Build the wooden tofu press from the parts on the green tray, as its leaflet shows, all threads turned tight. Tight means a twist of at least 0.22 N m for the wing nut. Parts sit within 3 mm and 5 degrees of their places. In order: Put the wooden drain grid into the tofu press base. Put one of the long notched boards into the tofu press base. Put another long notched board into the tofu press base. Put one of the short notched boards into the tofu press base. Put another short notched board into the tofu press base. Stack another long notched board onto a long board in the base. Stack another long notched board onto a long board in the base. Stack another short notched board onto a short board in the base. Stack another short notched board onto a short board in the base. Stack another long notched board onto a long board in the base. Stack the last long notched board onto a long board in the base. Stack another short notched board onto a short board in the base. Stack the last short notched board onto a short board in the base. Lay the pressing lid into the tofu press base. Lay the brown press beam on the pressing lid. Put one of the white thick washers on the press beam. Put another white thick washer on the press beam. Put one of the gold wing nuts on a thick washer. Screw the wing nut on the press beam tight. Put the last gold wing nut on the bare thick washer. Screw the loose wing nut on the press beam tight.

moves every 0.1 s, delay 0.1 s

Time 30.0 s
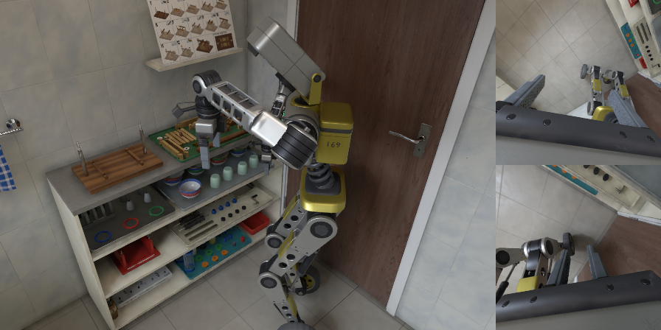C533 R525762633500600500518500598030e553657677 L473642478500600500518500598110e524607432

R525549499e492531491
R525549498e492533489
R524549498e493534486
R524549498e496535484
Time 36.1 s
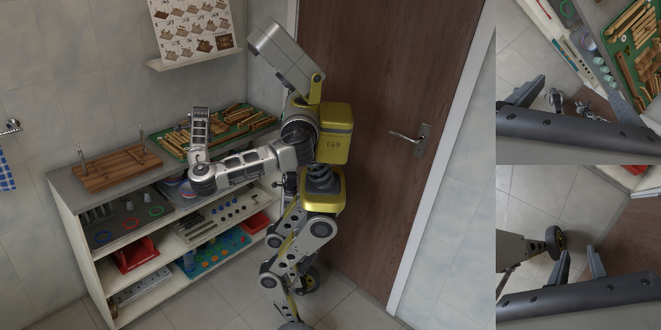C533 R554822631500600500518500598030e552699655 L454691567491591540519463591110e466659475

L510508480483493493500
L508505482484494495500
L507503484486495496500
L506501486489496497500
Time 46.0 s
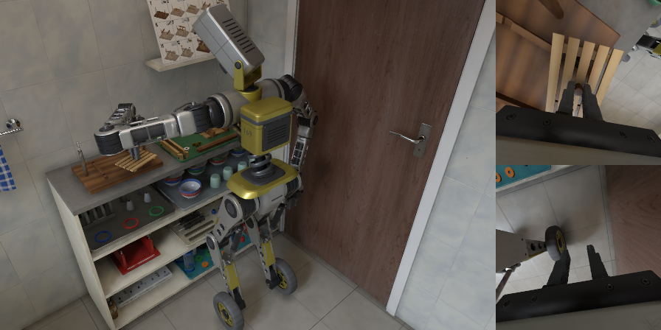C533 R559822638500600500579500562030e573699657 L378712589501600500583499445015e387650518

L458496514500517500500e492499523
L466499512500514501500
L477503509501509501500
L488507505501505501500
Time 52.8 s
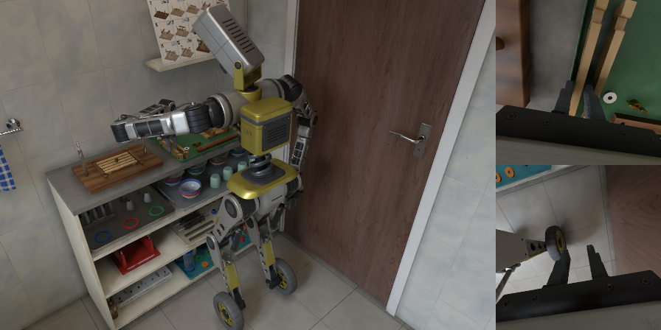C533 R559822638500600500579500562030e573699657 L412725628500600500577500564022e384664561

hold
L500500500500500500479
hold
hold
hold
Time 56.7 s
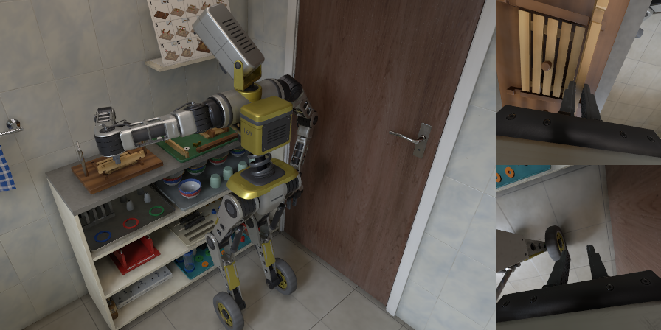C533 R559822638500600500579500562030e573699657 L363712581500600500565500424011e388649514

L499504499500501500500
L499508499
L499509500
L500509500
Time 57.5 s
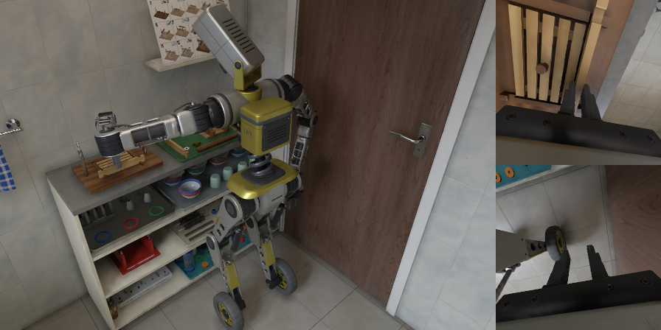C533 R559822638500600500579500562030e573699657 L362718581500600500564500423011e388650514

L500504500
L500503500
hold
hold
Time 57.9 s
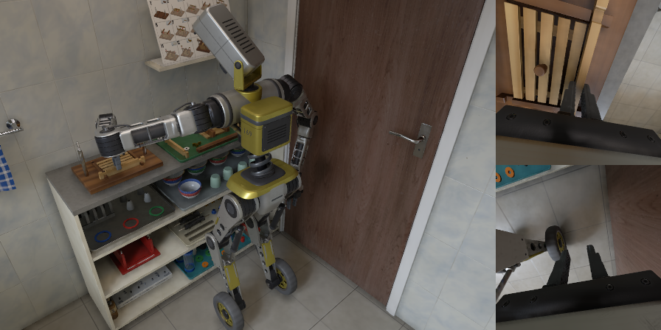C533 R559822638500600500579500562030e573699657 L362719581500600500564500423011e388650515

L500501500500500500511
hold
hold
hold
L500491500
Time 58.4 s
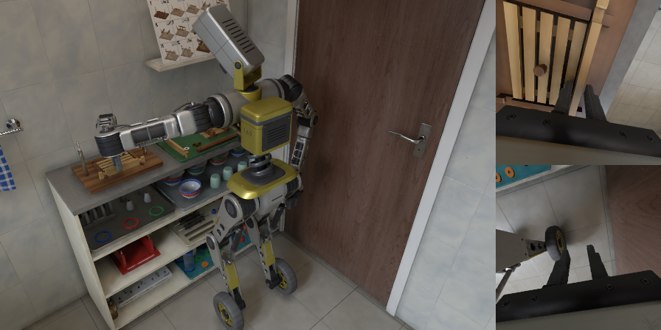C533 R559822638500600500579500562030e573699657 L362720581500600500564500423022e388650515

L501482500
L503481501501502500500
L506485503500504500500
L514490507500509500500
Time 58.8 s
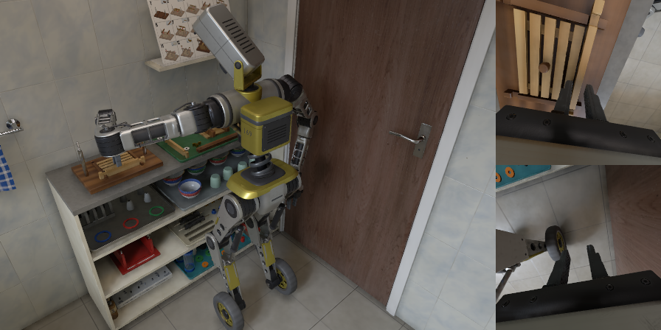C533 R559822638500600500579500562030e573699657 L363714581500600501563500422022e389649514

L522495512500515500500e497497504
L527498513500517500500
L529498514500518500500
L530497514500518500500
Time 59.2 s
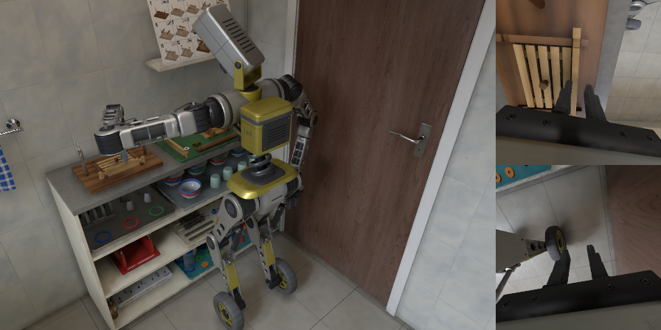C533 R559822638500600500579500562030e573699657 L371711585500600501547501412022e388648515

L530495515500518500500
L530494517500518500500
L529494518500519499500
L527495521500519499500
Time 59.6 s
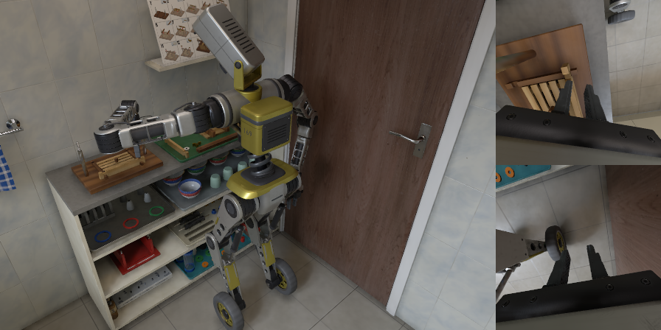C533 R559822638500600500579500562030e573699657 L383709591499600500525501403022e386649520

L525495523500518500500
L522496526500518500500e492500529
L519497527500518500500e493499532
L517497529500518500500e495503534
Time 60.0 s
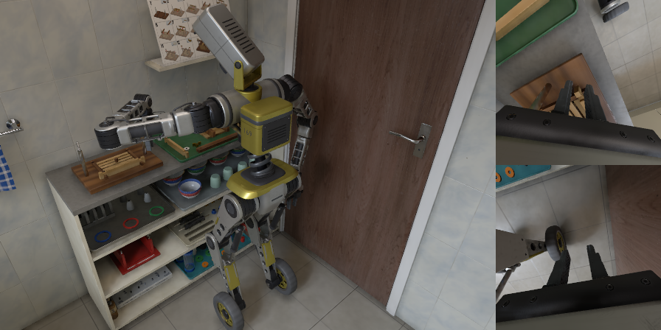C533 R559822638500600500579500562030e573699657 L395707602500600500494500400022e383651531

L516498530500518500500
L514501532500518500500
L513505532500518500500
L512510531500518500500
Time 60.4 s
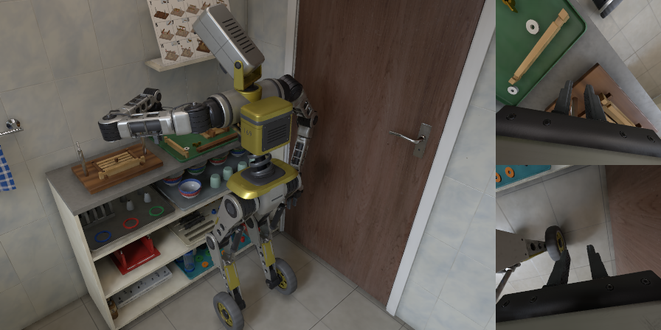C533 R559822638500600500579500562030e573699657 L402706615500600500467500406022e381652546

L513515530500518500500
L513516529500518500500
L513516528501518500500
L512514526501518500500
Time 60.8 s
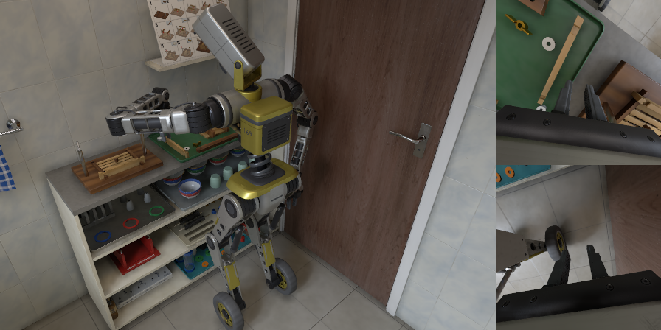C533 R559822638500600500579500562030e573699657 L407712628500600499442499418022e383656561

L511513524500516500500
L507513518500511500500
L504513510501507500500
L502508503
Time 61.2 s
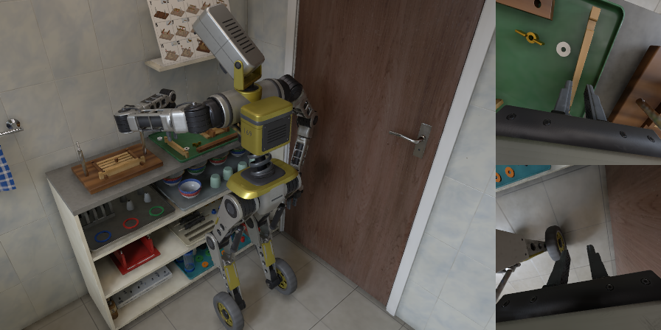C533 R559822638500600500579500562030e573699657 L412718638500600499425499434022e386659571

hold
L500500500500500500500
hold
hold
L499503501
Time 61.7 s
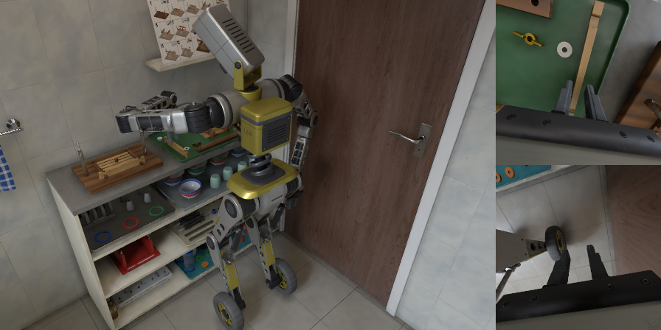C533 R559822638500600500579500562030e573699657 L412720639500600500423500436022e386660572

L499507501
L499510500
L500510500e500501500
L500508500
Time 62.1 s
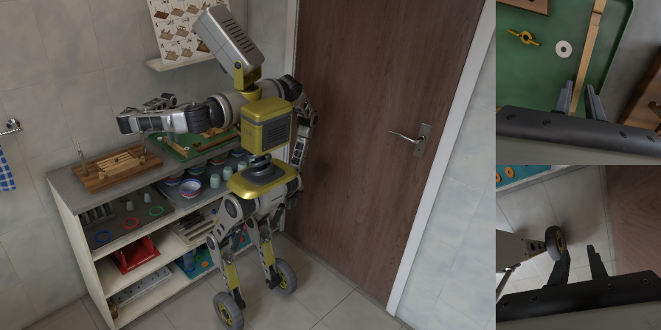C533 R559822638500600500579500562030e573699657 L412723639500600500423500436022e387661572

L500505500
hold
hold
hold
L500500500500500500478
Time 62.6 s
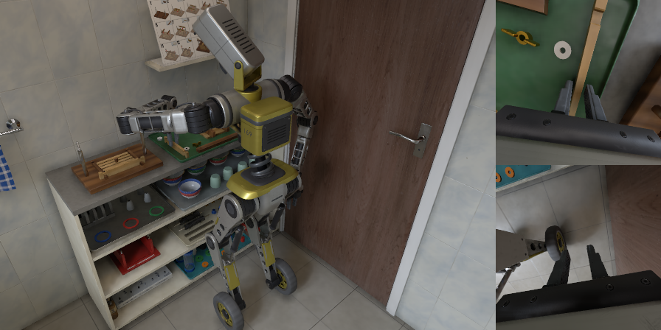C533 R559822638500600500579500562030e573699657 L412725639500600500423500436022e387661572

hold
hold
hold
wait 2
L500491500
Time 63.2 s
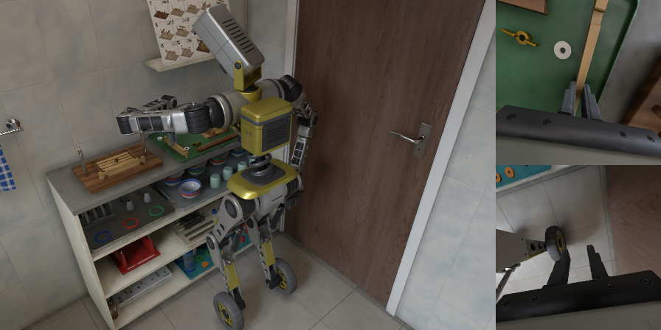C533 R559822638500600500579500562030e573699657 L412725639500600500423500436011e387661572

L500483500500499500500
L500480496500497500500
L500483490500495500500
L500484479500491500500
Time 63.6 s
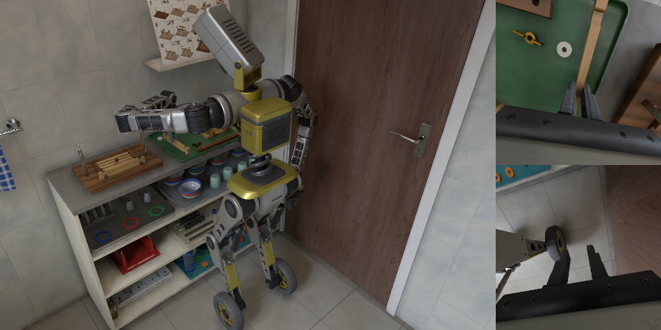C533 R559822638500600500579500562030e573699657 L412719638500600500425500434011e386659572

L501486469500486500500
L500487462500483500500
L500487459499482499500
L498487458499481499500
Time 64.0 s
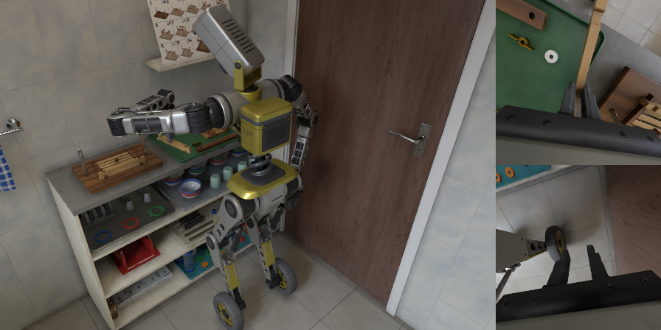C533 R559822638500600500579500562030e573699657 L412712624499600501441500419011e383656560

L494488458499481500500
L488490462499482500500
L480493466500483500500
L471497471500482499500
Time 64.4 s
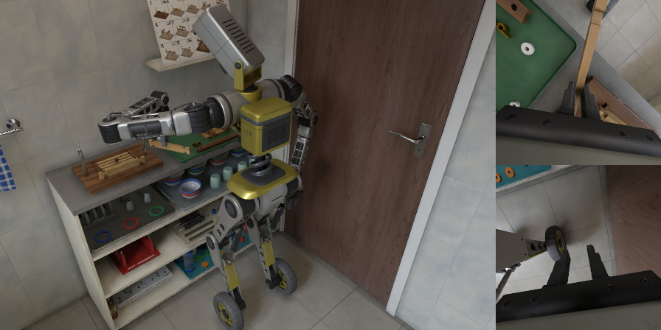C533 R559822638500600500579500562030e573699657 L408707607500600500466500406011e381653543

L464499476499482499500
L459500482499482500500e505490472
L457500486500482501500
L456499490500481501500
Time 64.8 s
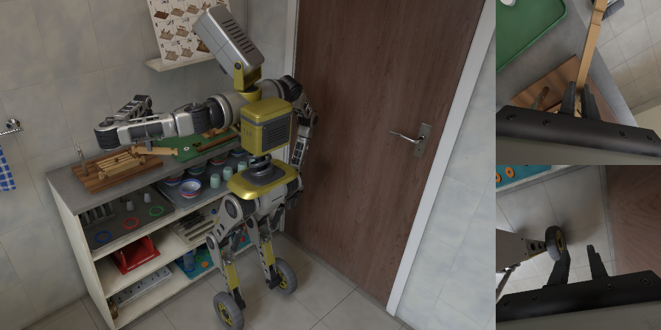C533 R559822638500600500579500562030e573699657 L392707597500600500492500400011e383650527

L455500493500481500500
L454500496500482500500
L453500498500482500500
L453501500500482501500
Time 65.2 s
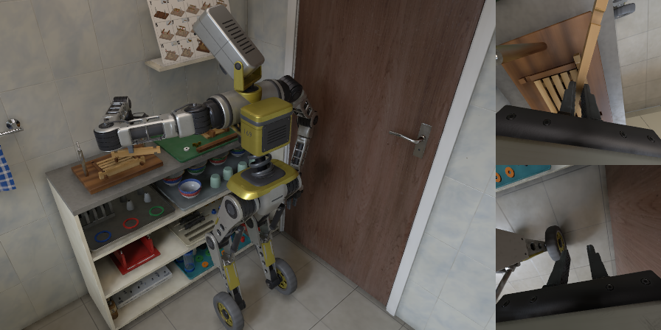C533 R559822638500600500579500562030e573699657 L373707594501600500520500402011e385649523

L454502503500482501500
L458502508500481501500
L462503514500482501500
L467504519500483501500
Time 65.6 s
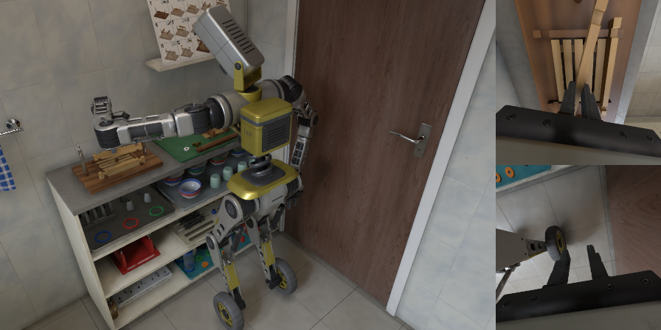C533 R559822638500600500579500562030e573699657 L353708596501600500547500412011e383650529

L474505522500484501500
L483508517500489501500
L491510511500494501500
L497507505
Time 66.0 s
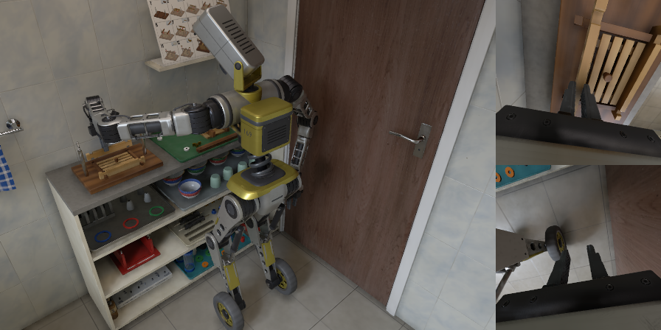C533 R559822638500600500579500562030e573699657 L343711603500600500563500423011e381652541

L500503502
hold
hold
L500503500
L501507500
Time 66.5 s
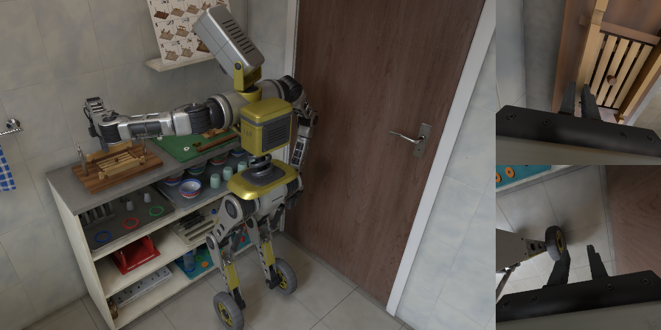C533 R559822638500600500579500562030e573699657 L343712604499600500564500423011e381653543

L501510500
L500509501
L500508500
L500507500
